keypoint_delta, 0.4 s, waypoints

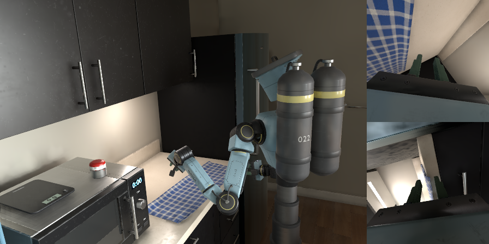R 314 762 1636, -79 16 60, 12 99 -10, 32. L -90 630 1437, -27 61 75, -69 -66 28, 30. Camera 1678, -2 26 97, 100 7 0

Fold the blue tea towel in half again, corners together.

R500500500 L524491638560541495582516478
